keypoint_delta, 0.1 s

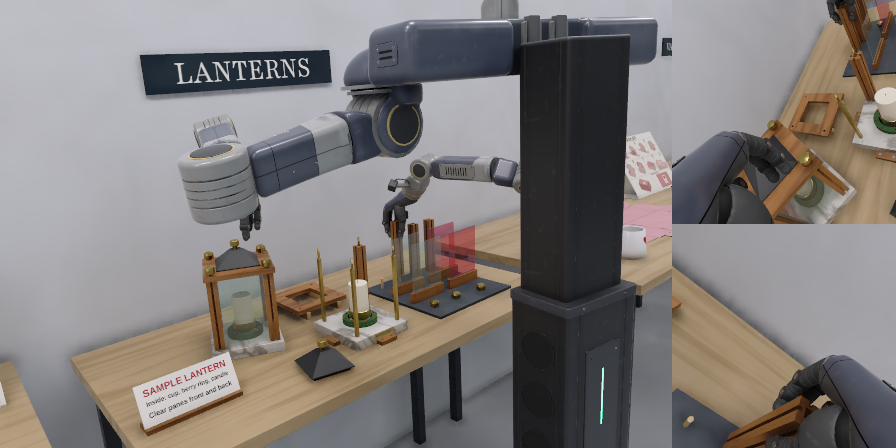R 149 428 1606, 0 100 0, -61 0 79, 19, tips 14 33 126, 22 67 125, 3 67 125, -10 40 66, -21 39 59. L -203 265 1126, 1 100 0, -3 0 -100, 62, tips 15 -8 125, 24 -85 125, 6 -85 126, -10 -40 66, -21 -39 60. Base. Camera 591, -2 23 97, 100 8 0

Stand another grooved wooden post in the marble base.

R498476496490499513508499489t500514496i500493498m500494498r500500500l501500500 L500500500500500504500500495t500501500i500500500m500500500r500500500l500500499 B500500500
